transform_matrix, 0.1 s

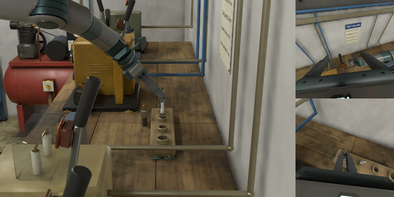R 791 164 100, 63 15 -76, 24 -97 0, 11. L 549 296 567, 83 -25 -50, -24 -97 8, 128. Camera 789 -1267 612, -3 94 -35, 100 3 -1
right matrix: 0.739 0.239 0.630 0.791 0.182 -0.971 0.155 0.164 0.649 0.000 -0.761 0.100; gripper: 0.011
left matrix: 0.503 -0.245 0.829 0.549 -0.054 -0.966 -0.252 0.296 0.863 0.082 -0.499 0.567; gripper: 0.128

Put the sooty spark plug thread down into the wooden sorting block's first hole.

right matrix: 0.739 0.239 0.630 0.791 0.182 -0.971 0.155 0.163 0.649 0.000 -0.761 0.096; gripper: 0.000
left matrix: 0.501 -0.244 0.830 0.547 -0.055 -0.966 -0.251 0.296 0.864 0.080 -0.498 0.568
